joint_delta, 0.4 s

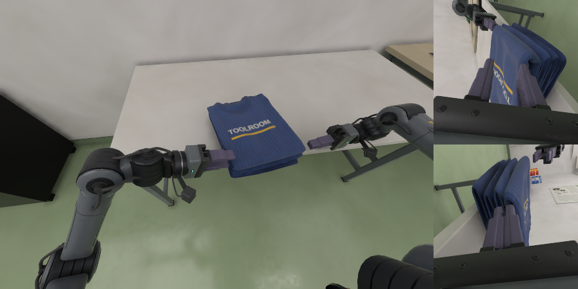R joints 105 99 -111 89 -73 76 101, 352 -464 871, 21 96 -21, 5 20 98, 4. L joints 51 17 -38 114 -70 0 158, 390 -128 940, -10 -93 -34, 4 34 -94, 36. Torso joints 197. Base. Head -23 57. Camera 224 -27 1317, 50 -21 -84, -39 -92 0

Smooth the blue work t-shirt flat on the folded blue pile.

R501500499501501500501503 L507470478482511475497500 B500500500
